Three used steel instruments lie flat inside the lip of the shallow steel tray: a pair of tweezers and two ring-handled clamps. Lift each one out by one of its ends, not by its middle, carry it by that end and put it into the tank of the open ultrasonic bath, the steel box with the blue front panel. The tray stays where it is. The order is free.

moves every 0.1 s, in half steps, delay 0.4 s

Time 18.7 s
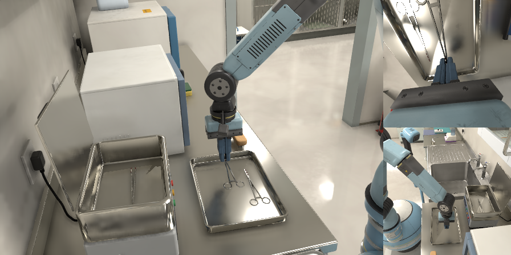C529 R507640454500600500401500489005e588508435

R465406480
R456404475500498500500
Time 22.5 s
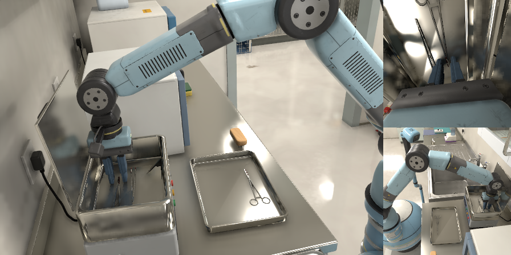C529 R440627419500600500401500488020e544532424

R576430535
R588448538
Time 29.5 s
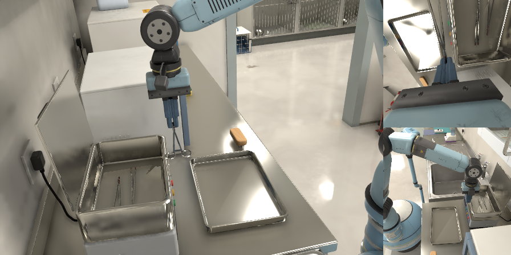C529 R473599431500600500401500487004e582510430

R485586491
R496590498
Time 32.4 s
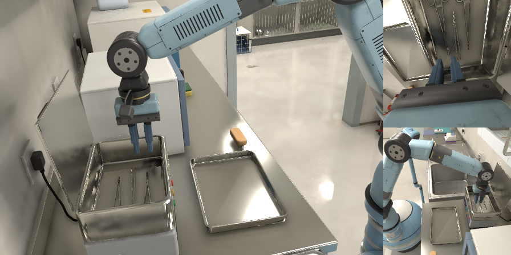C529 R458607423499600500401499488021e565518427

R605490513
R601488513
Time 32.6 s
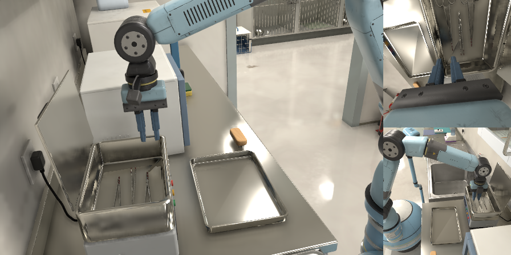C529 R464601424499600500401499488021e572514428

R593490511
R580490510
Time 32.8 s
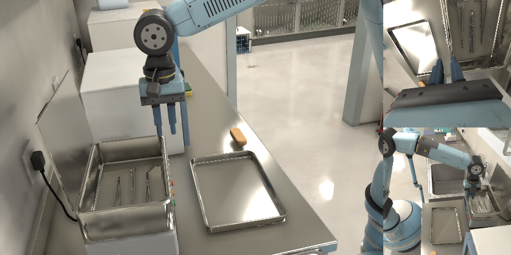C529 R472600425499600500401499488021e582510429

R562492506
R542494505
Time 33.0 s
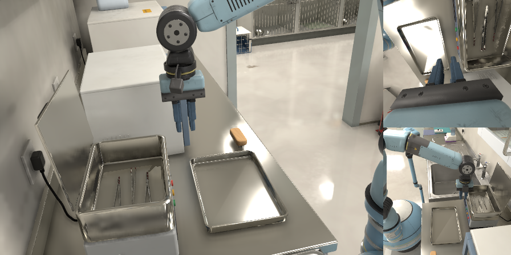C529 R486599427500600500401500488021e592506430

R526496502
R512498501
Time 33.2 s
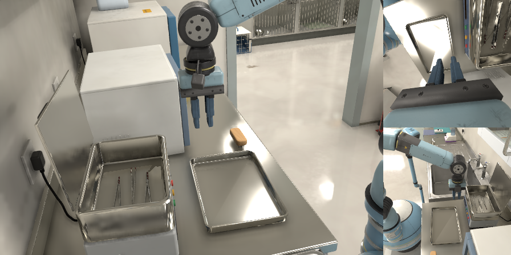C529 R496598428500600500401500488021e602504430

hold
hold
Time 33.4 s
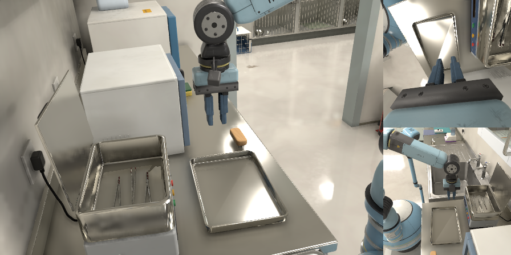C529 R503597429500600500401500488021e608503431

hold
hold
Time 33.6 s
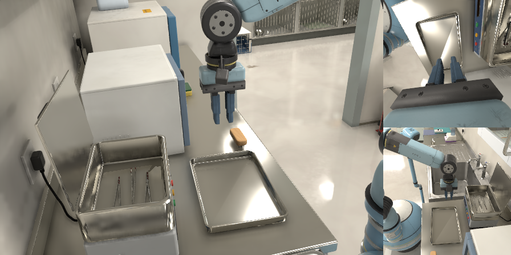C529 R505597429500600500401500488021e611503431

hold
hold
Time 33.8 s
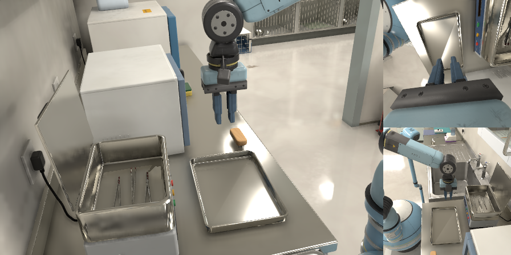C529 R506597429500600500401500488021e612503431

hold
hold
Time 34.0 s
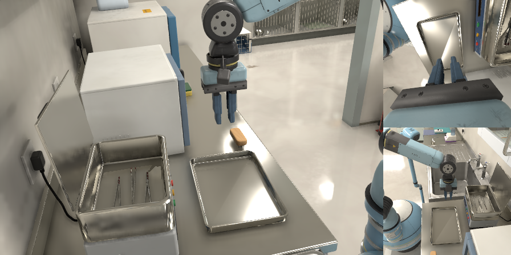C529 R506597429500600500401500488021e612503431

hold
hold
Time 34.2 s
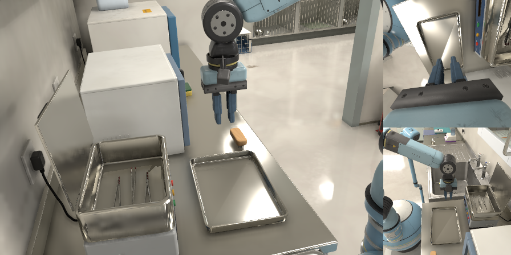C529 R506597429500600500401500488021e611503431

hold
hold
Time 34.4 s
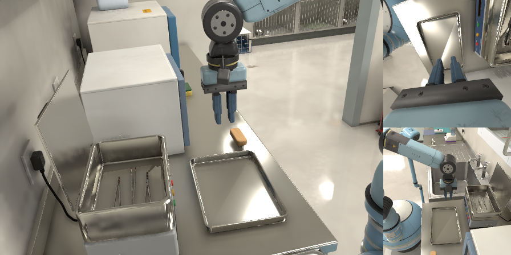C529 R506597429500600500401500488021e611503431

done
